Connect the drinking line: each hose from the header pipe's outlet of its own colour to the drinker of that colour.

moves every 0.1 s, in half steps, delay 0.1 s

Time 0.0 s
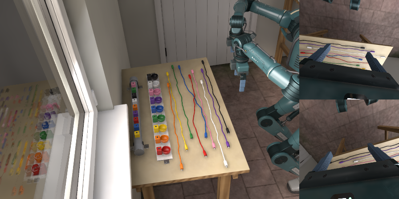C542 R587752608500600499499499400110e613709678 L578738540500600501499501400110e615696476

hold
R500494500 L500494500
R500480500e500482500 L500480500e500482500
R500464500e500464500 L500464500e500464500
R500452500e500454500 L500454500e500454500
R500454500e500454500 L500454500e500456500
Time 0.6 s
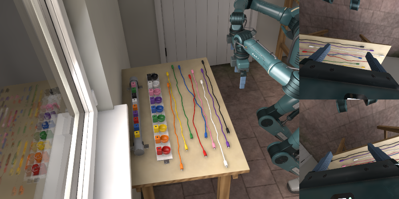C542 R587745608500600499499499400110e613702678 L578732540500600501499501400110e615690476

R500460500e500458500 L500458500e500458500
R500474500e500468500 L500474500e499468498
hold
hold
hold
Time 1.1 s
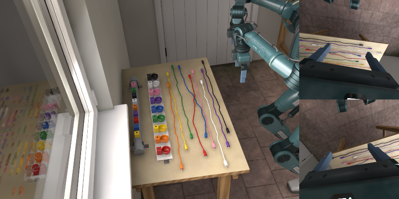C542 R587739608500600499499499400110e613696678 L578726540501600501499501400110e615683476

hold
hold
B502500500
B510501502
B522501506
B536502509
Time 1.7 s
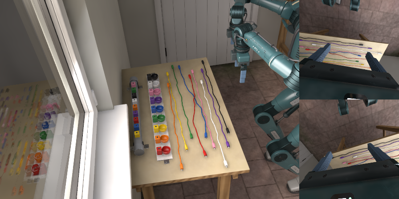C542 R585739607499600499499499400110e608696678 L576725540500600501499501400110e612683475

B547503512
B556504514
B560504515
B563504515
B562504515
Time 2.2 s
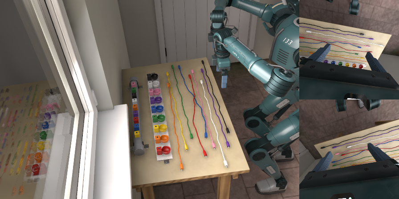C542 R555739600500600499504499400110e574696672 L550726532500600501504501400110e587683470

B559504515
B552504513
B543503511
B530502508
B517501504
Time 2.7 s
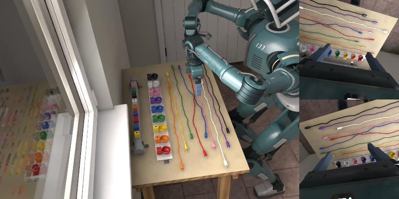C542 R525739592500600499509499400110e543696664 L523726524501600501509501400110e566683463

hold
hold
hold
hold
hold
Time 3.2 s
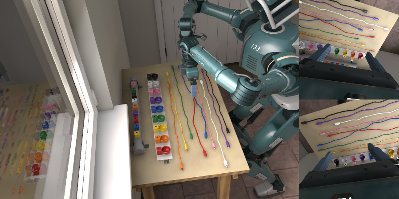C542 R523739591500600499509499400110e542696664 L522726523500600501510501400110e565683463

hold
hold
hold
L496500501501500502500
L490500501502502506500
L480502502504502511500
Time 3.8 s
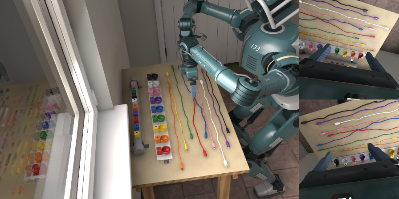C542 R523739591500600499509499400110e542696664 L521726523498600501509501400110e565683463

L470502505503504518500
L462500505505506522500e505498496
L454498506506508527500e506498494
L445492504506510534500e508500491
L437486507505512538500e508502491
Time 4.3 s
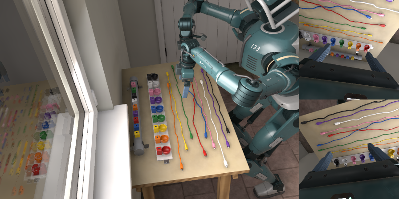C542 R523739591500600499509499400110e542695664 L509725524476597506502507400110e566684461

L431480508505516543500e508502491
L428470512503520549500e509504489
L427460514502524554500e509504489
L427448516499528559500e512504486
L433438521496532562500e512504486
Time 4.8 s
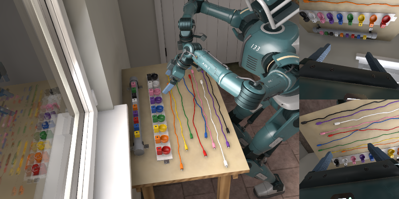C542 R523739591500600499509499400110e542696664 L490716527437576516479503402110e569684459

L445426525493534565500e514504485
L457416530489540568500e516504485
L474412537486544569500e516506485
L491410545481546573500e516508483
L514416552475550575500e514508485
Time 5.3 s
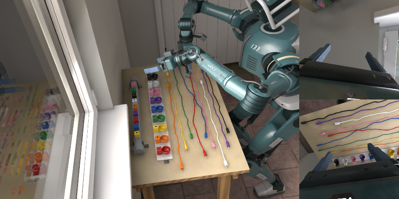C542 R523739591500600499509499400110e542696664 L480694536413530539452468418110e573685455

L537422558471552576500e518508482
L559436563467554575500e516508485
L581454565462558574500e516508485
L600476566460560573500e516510485
L614502559457560570500
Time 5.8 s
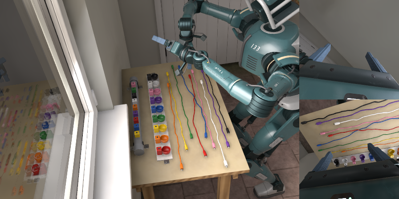C542 R523739591500600499509499400110e542696664 L497679553436495577463415463110e577687451

L624532550452562567500
L628556536447562566500e517508486
L625580518446562563500e515510487
L616602498442562557500e515510487
L606616476439560552500e515508489
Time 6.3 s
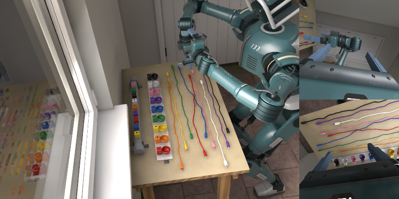C542 R523739591500600499509499400110e542695664 L530696561486518597515403520110e582690447

L591626455437558547500e515508489
L574626435436554543500e514506491
L558622417435552539500e512506492
L543612401435548534500e514506491
L531604388434544529500e514506491
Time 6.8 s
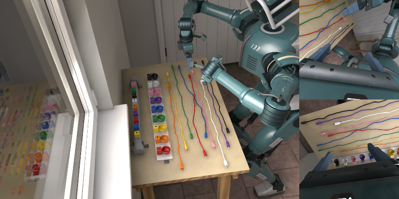C542 R523739591500600499509499400110e542696664 L549729543513571569565441548110e586692444

L518588382435538526500e513506494
L507570379436534522500e512504492
L501554380439530519500e509504495
L496538386442524516500e509504495
L494524391445520513500e509504495
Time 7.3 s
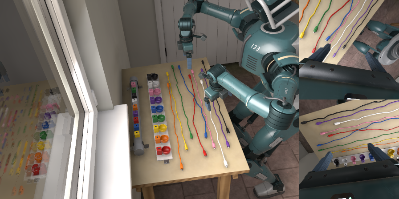C542 R523739591500600499509499400110e542695664 L552747511510598515587484546110e590694442

L494510399449516510500e509502495
L493502408452512508500e506502498
L492496421458510507500e505502496
L496492432464508505500e505502496
L498488444470504505500e504502499
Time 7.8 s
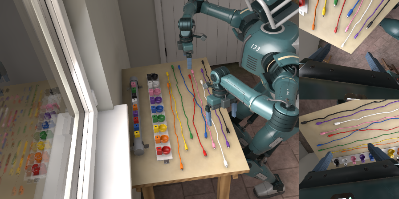C542 R523739591500600499509499400110e542695664 L551748487503596474592507537110e593695441

L499488454474504504500
L498490465480502502500
L499492475486502502500
L500496487492500500500
L501498496
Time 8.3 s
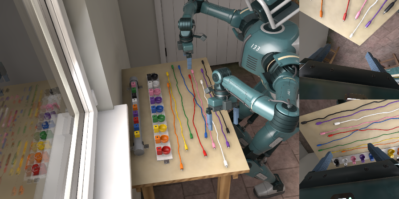C542 R523739591500600499509499400110e542696664 L551745479501591458593515534110e594695440

L499500498500500500500
L500500500
hold
hold
hold
R495504506502504501500 L494504502499500498497
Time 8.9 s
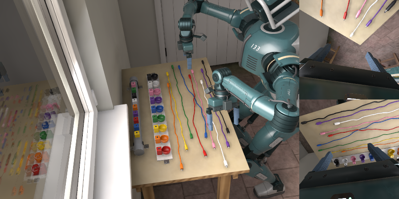C542 R523739591500600499509499400110e542696664 L551745479501591458593515534110e594695440

R491508511504510505491 L489508504498502499489
R483514520507520508500 L479514506495504497500
R477518528510526512489 L471518509494504495492e463480522
R473520533510530514500 L466520511492504494500e456478526
R471522536511532515492 L464520511492504494492e454486527
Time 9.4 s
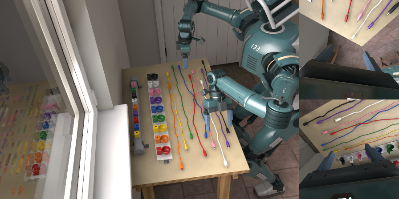C542 R518743597492599507490506401094e543696666 L545749480503588453594513530091e586692444

R473522535511532515500 L464522511492504494500
R473522535513532515493 L464522511492506494491
R474522537513530515500 L464522511492506494500
R472522538513532515492 L464522511493506496491
R473522535511532515500 L466522511493504496500
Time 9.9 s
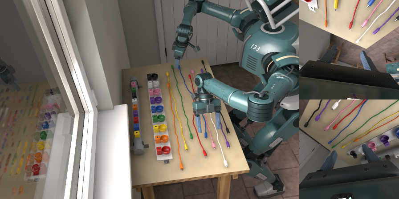C542 R511749607483596522460513410071e543697667 L535755483505584447596510525066e573692452

R473522533511530515493 L465522509492504494492
R473522535513532515500 L463522509492506494500
R476522537513532515492 L464522511492506494491
R476520537513532515500 L464522511492506494500
R476520537511532515493e496502493 L464520511493504496492
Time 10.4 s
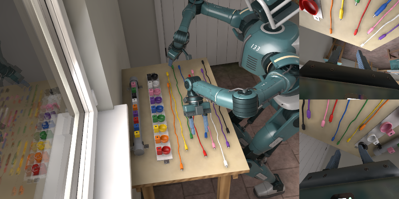C542 R504755617478590538433515428056e542699666 L525761486508580440598506520049e563694461

R475520535511530515500e494494487 L464522511494504495500
R475520535513530515492e493488485 L464522511492506494491
R476520537513532515500e490496482 L464522511492506494500
R476520537511532515493e492506488 L464522511492506494493
R477520534510532514500 L466522511493504496500
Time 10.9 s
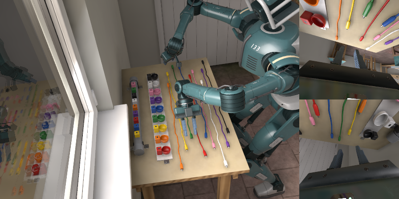C542 R497760626480582554413510452034e540698663 L516767489509575434599502515025e554697471

R477522534513532515493 L471524509494504495500
R479522534513532515500 L481524506495504497500
R480524531511530515497 L490524503495504497500
R487532525510528514500 L496526501
R490536516510524512500 L500524500498502499500
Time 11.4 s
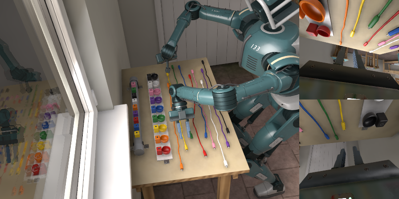C542 R491767635488573567402502480024e537703658 L511774490509571430599499512025e550702477

R496532507507518508500 L501518498
R501522504504512505500 L500510500
R501512502503506503500
R500506500 L500502500
hold
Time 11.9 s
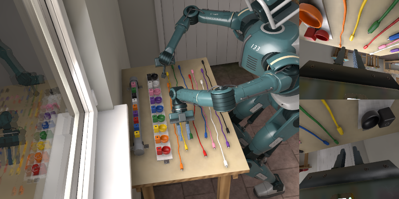C542 R491773636492570571400498491024e536707655 L511776490509570430599499512025e549704477

hold
hold
R508524472498498501497 L501524498500500500497
R517546447499496502497 L503548497
R515550454501494502500 L501552498
R508540477 L500540500
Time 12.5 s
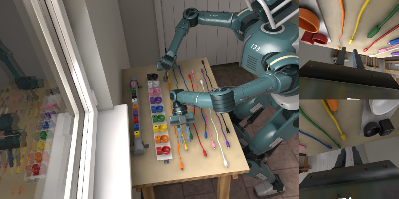C542 R493779629489570571401497488021e534711650 L512783489509570429599499512022e549708478

R502530493 L501528502
R499518498 L502520499
R500508500
L500502500
hold
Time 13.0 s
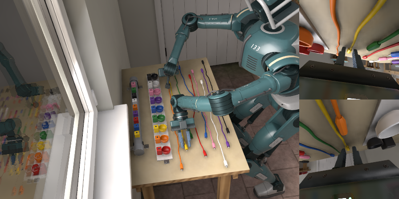C542 R494785627489570571401496488021e533714648 L512788489509570429599499512022e548711479

R500500500500500500479 L500502500502500499478
hold
hold
hold
hold
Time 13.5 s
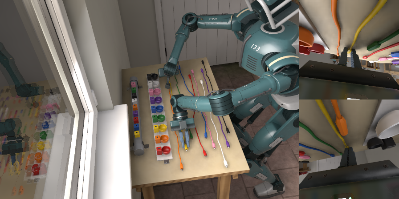C542 R494785627489570571401496488000e533714648 L511788489509571430599499512012e548710479

hold
hold
hold
R500500500500500500524
hold
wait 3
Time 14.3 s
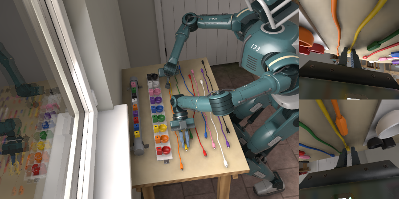C542 R494785627489570570401496488023e533714648 L511788489509571430599499512012e548710479

hold
R500492500
R500482500
R498466501
R500454500e502466506 Le499500498
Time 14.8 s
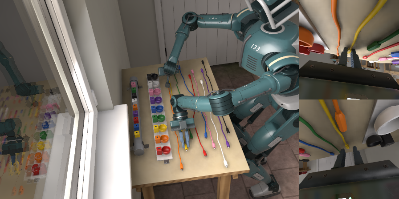C542 R494781627488570571401496487024e533712649 L511788489509571430599499512012e548710479

R500454500e500462500
R500470500e501464498
R500486500e501480496 Le499496502
R499492498
R500494500
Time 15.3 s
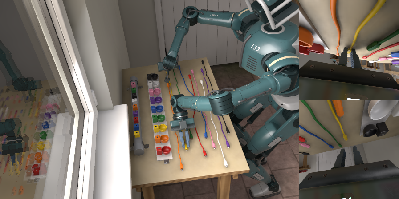C542 R494773627488570571401496487024e534705649 L512788489509571430599499512012e548710479

hold
hold
hold
R503536516499498496497
R506570532498496494500
R505570530
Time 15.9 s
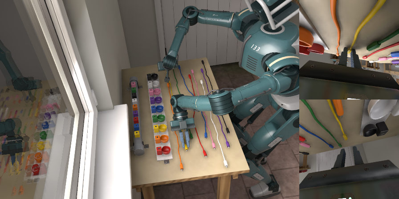C542 R494778630489571570401498487021e534708651 L512788489509571430599499512012e548710479

R502546514499498498500
R501528504
R500518500
hold
hold
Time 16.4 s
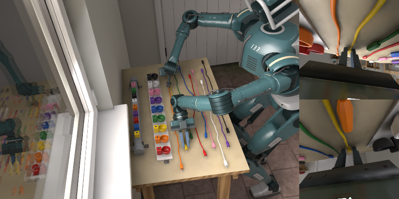C542 R495788633489571570401499486021e534712651 L512788489509571430599499512012e548710479

R500502500499500498479
hold
hold
hold
hold
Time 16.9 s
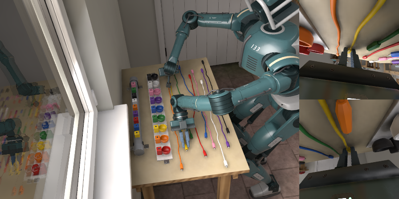C542 R494788633489571570401500485012e534712651 L512788489509571430599499512012e548710479

hold
R502488499498502501500 L500488500502498501500
R501472498492506502500 L501472502507494504500
R503454495485512505500 L501450502513488509500
R504442493480516508500 L501440502518484511500
R505444490476520510500 L498442501523482514500
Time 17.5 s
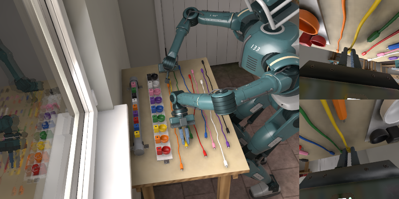C542 R495779632492577563400495493011e536707656 L512779490510577437598503519012e551704474

R505450488471522509500 L495448497526480515500
R505456482471522509500 L491454490526480515500
R507460475472522511500 L483460484526480515500
R509464460472522511500 L470466471526478515500
R511468448472522511500 L460470460526478515500
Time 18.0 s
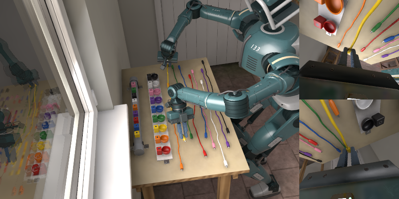C542 R497767625495591541402487516011e541702664 L508767486507591459591510539012e560699462

R512472442472522511500 L456472453526480515500
R510474438469522509500 L454474453526480517500
R509476434471522509500 L453478456526480517500
R510480430471522509500 L454482460526480515500
R511484426472522511500 L455484462526480515500
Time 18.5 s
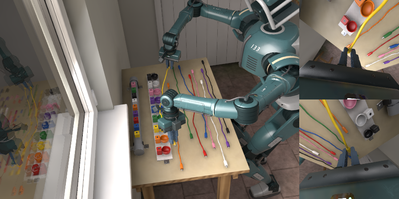C542 R500760608493598517409486540011e541702665 L496761474499599483580511559012e566700456

R509486426472522511500e496496493 L455486463524480516500
R508486424470522511500 L454486466524478518500
R505486421469522509500 L455488470526478517500
R503490413471522509500 L463490480526480517500
R497494407472522511500 L469490495526480515500
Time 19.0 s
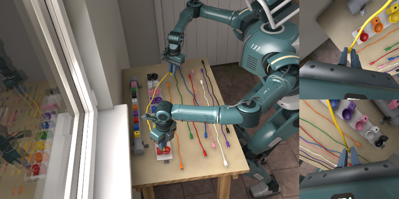C542 R502756587485599492421492561011e539702661 L484757465485599506565506575012e567703454

R492496400470522511500 L477494513526480515500
R489498395470522511500 L483496526526480515500
R486498391472522511500 L487498531526480517500
R484500392472520511500e479508439 L485500532526480517500
R481506397473518515500 L481502539522482518500
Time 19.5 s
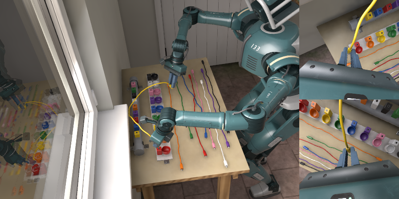C542 R499756558472592471435504576011e533705647 L479756471467591524549495587012e572707450

R475514403477516520500 L475506549519486521500e512510490
R465526412482512524500 L466510565514490525500
R456536419485506527500 L458516576509494529500
R454542426488504529500 L454520583507496529500
R457540434492504528500 L457518578504496528500
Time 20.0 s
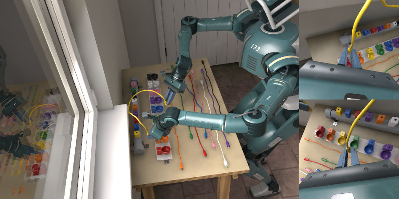C542 R490763534451578460442505581011e530713630 L469760488445578529543496590012e571710451

R464534444496502522500 L464516567502498520500
R472528456498500513500 L472512551502500512500
R480520475 L483508532502500506500
R488512487 L491504517
R496504495501500502500 L495502506
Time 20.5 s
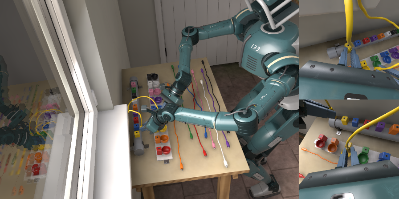C542 R484770524443571459442501582011e530719620 L462763501436571530542500591012e566713455

R499502498 L499502502
hold
hold
hold
hold
R481504487499500502500 L479508506
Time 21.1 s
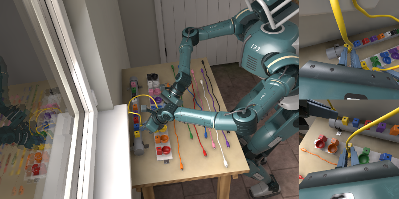C542 R484770523442571459442500582011e530719619 L462763501436571530542500591012e565713455

R468508476 L460514514498498501500
R470512478499500502500 L464518513
R481510485 L478514509
R492512494499500502500 L489512504
R498514499 L496514501
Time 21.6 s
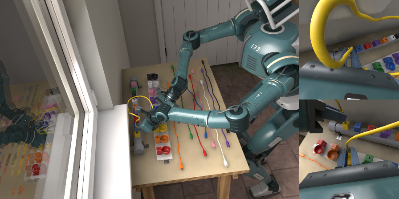C542 R478773519441569458442500582011e532722613 L455767504436571529541501591012e559715462

R500522500 L499520498
R500524500 L500524500
R500518500 L501522502
hold
hold
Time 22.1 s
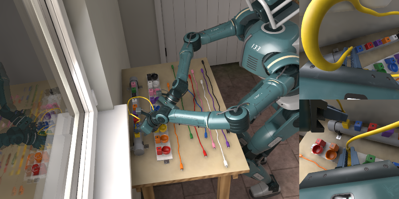C542 R478775519440568458442500582011e532724613 L455769503435570529541501591012e560717462

R501516502
R501524502 L501530502
R501540502 L501548502
R499556502 L501564502
R499568502e507524488 L501576502
R499574502e507520488 L501578502
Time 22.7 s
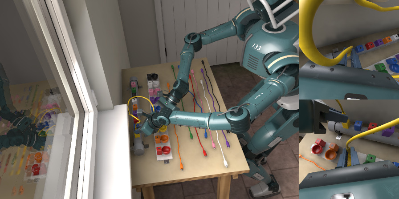C542 R478776519437565456442500582011e532725613 L455770503432567529541502591012e560719462

hold
R501550502 L502562501
R501526502 L502532501
R501506502 L502512501
R501494502 L502500501e492482507
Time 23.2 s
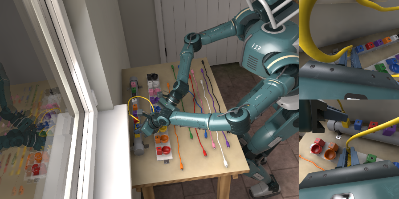C542 R478777519440567457442500582011e532724613 L455770503434569529541501591012e560718461

R501490502 L502494501
R501488502
L502494501
R501488504
hold
R502498501 L502498501
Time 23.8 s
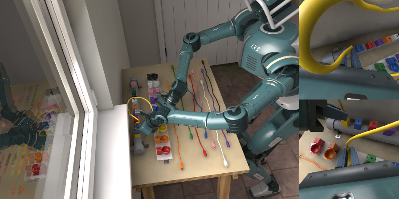C542 R478777519441569458442500582011e532723612 L455770503436571529541501591012e559716462

hold
R502498501500500500500
hold
R500498500500500500500 L500498500
L500498500500500500500
hold
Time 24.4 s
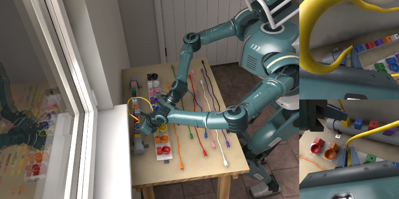C542 R478777519441569458442500582011e532723612 L455770503436571528541501591012e559716462

hold
R500498500500500500513 L500498500500500500512
hold
L502502499
hold
R503500503 L504500499
